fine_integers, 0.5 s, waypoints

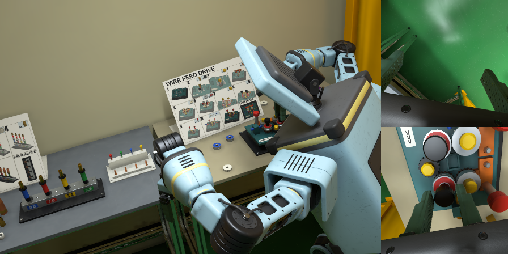R 368 -310 116, 0 0 -100, 81 -58 0, 33. L 373 421 248, 0 0 -100, 0 100 0, 110. Base. Camera -248 1123 1118, 51 -67 -54, -84 -53 -14
36831,-31015,11591,-27948,-14303,26,3252,37307,42090,24833,-14,31408,2,11000,0,0,0

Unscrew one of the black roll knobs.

36813,-31047,11622,-31307,2238,17,3251,37313,42078,24827,-12,31412,2,11000,-2,-7,-1
